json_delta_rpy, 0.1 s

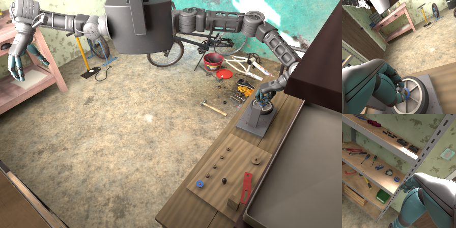R 454 -396 403, 9 12 -99, 85 -53 1, 96, tips 15 -12 123, 21 106 124, 4 106 125, -13 107 122. L 396 591 96, 1 -1 -100, 30 95 0, 10, tips 16 -35 124, 24 -61 125, 6 -59 125, -10 -43 56. Base. Camera 1237 128 882, -71 -1 -70, 5 100 -6

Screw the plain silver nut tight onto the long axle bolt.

{"left": {"position": {"x": 0.4, "y": -0.2, "z": 0.0}, "rotation": {"roll": 0.2, "pitch": -0.1, "yaw": -5.1}, "grip": 0.00}}
